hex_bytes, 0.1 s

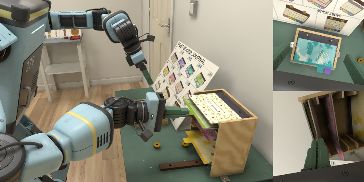R 134 350 526, 98 13 15, -13 99 -1, 1. L 33 345 802, 40 91 6, 15 0 -99, 110. Base. Camera 543, -2 46 89, 100 3 0

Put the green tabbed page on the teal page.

7FE8236F1800800800FFF800800800800800800000800800800
